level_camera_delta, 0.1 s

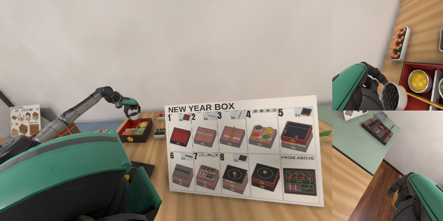R 353 123 30, 0 100 -2, 98 -1 -18, 41, tips 15 8 124, 15 85 126, 6 44 74, -10 40 66, -21 39 60. L -258 319 594, -17 96 21, -77 1 -64, 34, tips 15 -14 125, 15 -80 125, 6 -45 63, -10 -42 56, -22 -42 51. Base. Head 56 23. Camera 438, -8 48 87, 99 16 0

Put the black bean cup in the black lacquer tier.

R500500500500500500499t500500500i500500500m500500500r500500500l501500499 L472509502500508501485t500488499i501512499m500501500r500500500l501500500 B500500500
